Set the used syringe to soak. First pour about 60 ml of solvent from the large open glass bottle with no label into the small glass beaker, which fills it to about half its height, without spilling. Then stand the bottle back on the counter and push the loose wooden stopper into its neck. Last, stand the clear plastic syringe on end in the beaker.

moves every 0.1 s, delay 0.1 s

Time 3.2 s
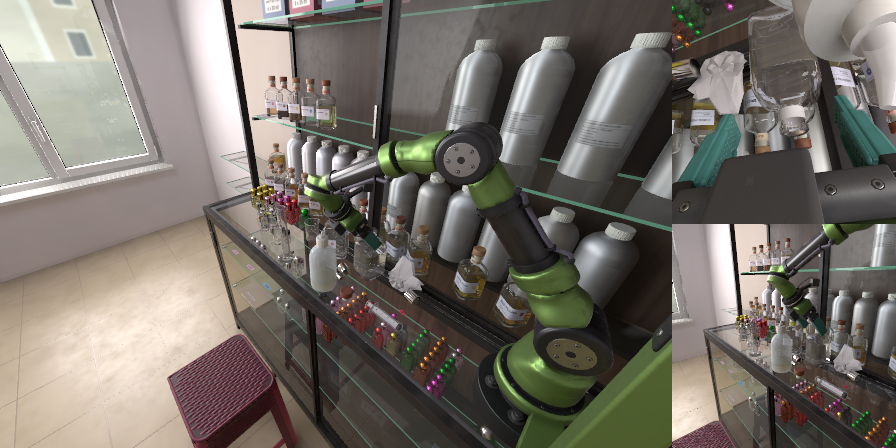C532 R518608409552579534445500584094e544529346

hold
R499500500500500500500
hold
hold
R501502500
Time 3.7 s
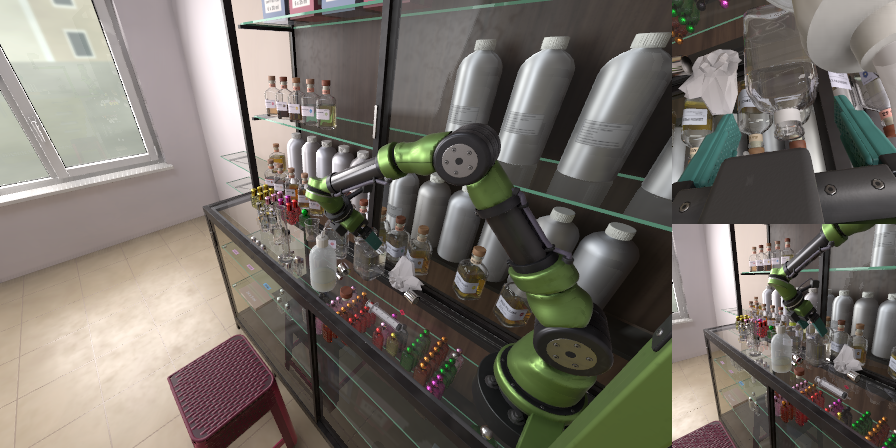C532 R518608410551579535444500583094e543530346

R503507501
R505513503500501500500
R506519505
R507522506
R508524506
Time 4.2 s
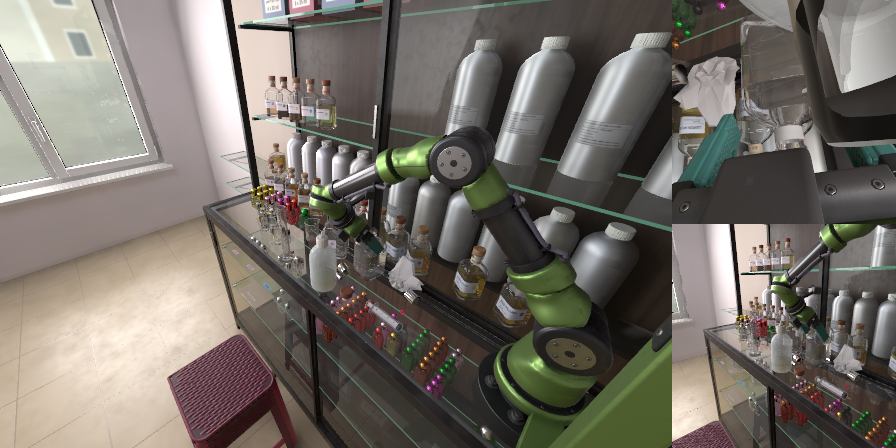C532 R520615412552578534444500583094e543531348

R508523506500501500500
R508523506
R507519505
R505515503
R503508502
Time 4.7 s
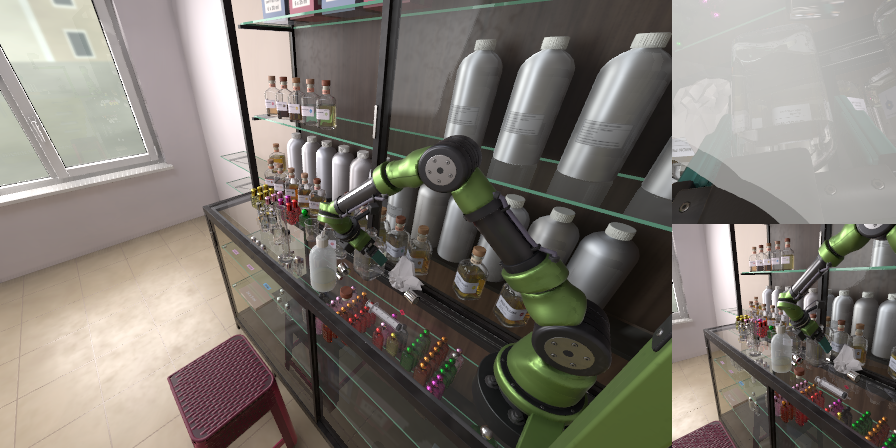C532 R524626415552578534445500584094e541535352

R501503501
hold
R500500500500500500460
R500500500500500500460
R500500500500500500460
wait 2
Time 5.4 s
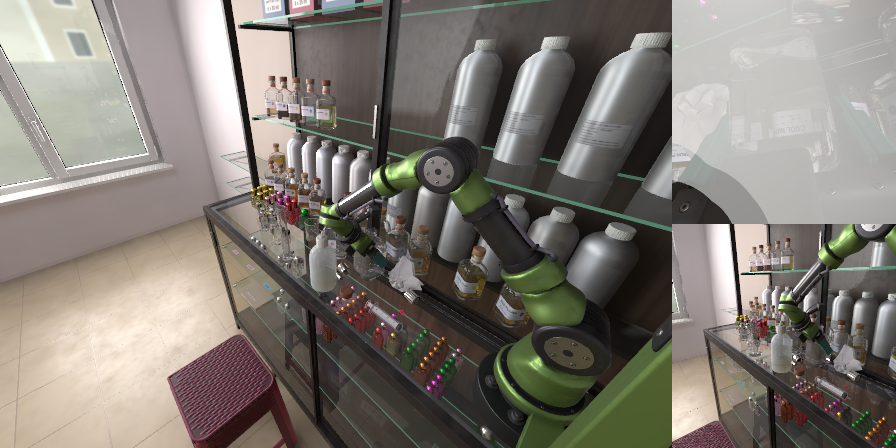C532 R525628415552578534445500584093e541536353

R500500500500500500460
R500500500500500500490
R500500500500500500490
R500500500500500500490
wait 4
R499493500
R498485500500500501500
R493471502502499504500
R487459501504498506500
